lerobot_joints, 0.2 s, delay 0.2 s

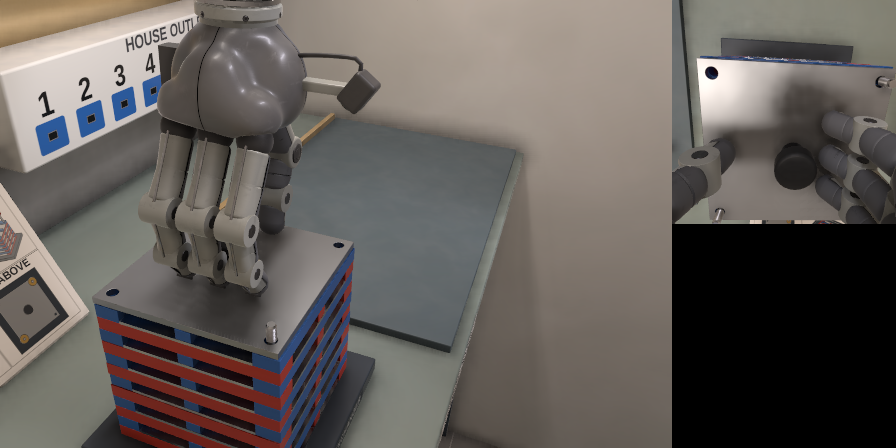R joints 20 36 60 97 -53 77 -78, 560 229 200, -1 4 -100, -25 97 5, 69, tips 0 -53 175, 30 39 178, 0 40 178, -30 40 178. Torso joints 764. Base. Camera 270 530 462, 47 -72 -51, -82 -57 4
{"j1.pos": 19.9, "j2.pos": 36.1, "j3.pos": 59.7, "j4.pos": 97.0, "j5.pos": -53.0, "j6.pos": 77.2, "j7.pos": -78.0, "grip.pos": 45, "thumb_x.pos": 0.0, "thumb_y.pos": -52.6, "thumb_z.pos": 175.4, "index_x.pos": 30.3, "index_y.pos": 38.8, "index_z.pos": 177.9, "middle_x.pos": 0.0, "middle_y.pos": 39.7, "middle_z.pos": 178.1, "ring_x.pos": -30.3, "ring_y.pos": 39.9, "ring_z.pos": 178.1, "t1.pos": 763.9, "forward.pos": 0.0, "left.pos": 0.0, "turn_left.pos": 0.0}

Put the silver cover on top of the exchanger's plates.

{"j1.pos": 20.0, "j2.pos": 36.3, "j3.pos": 59.8, "j4.pos": 97.0, "j5.pos": -52.9, "j6.pos": 77.0, "j7.pos": -78.0, "grip.pos": 31, "thumb_x.pos": 0.0, "thumb_y.pos": -40.5, "thumb_z.pos": 175.9, "index_x.pos": 30.3, "index_y.pos": 39.2, "index_z.pos": 178.0, "middle_x.pos": 0.0, "middle_y.pos": 39.6, "middle_z.pos": 178.0, "ring_x.pos": -30.3, "ring_y.pos": 39.8, "ring_z.pos": 178.2, "t1.pos": 763.8, "forward.pos": 0.0, "left.pos": 0.0, "turn_left.pos": 0.0}
